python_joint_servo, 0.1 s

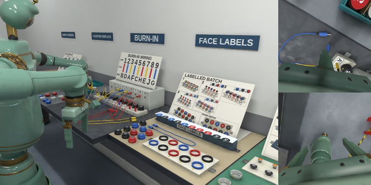R joints 60 98 -59 143 -122 98 -132, 284 -369 157, -1 0 -100, -54 -84 0, 110. L joints 53 78 -57 80 114 -87 150, 441 549 55, 6 -9 -99, 82 58 0, 0. Torso joints 304. Base. Camera 228 -1131 528, 34 90 -28, 93 -36 -1
right.servo_j([1.046, 1.719, -1.021, 2.489, -2.124, 1.716, -2.301])
right.gripper.move(0.110)
left.servo_j([0.926, 1.359, -0.996, 1.404, 1.991, -1.523, 2.617])
left.gripper.move(0.000)
torso.move(0.304)
base.move(0.000, 0.000, 0.000)

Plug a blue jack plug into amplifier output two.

right.servo_j([1.046, 1.720, -1.022, 2.490, -2.124, 1.715, -2.301])
left.servo_j([0.947, 1.325, -0.988, 1.341, 1.991, -1.552, 2.595])
left.gripper.move(0.023)
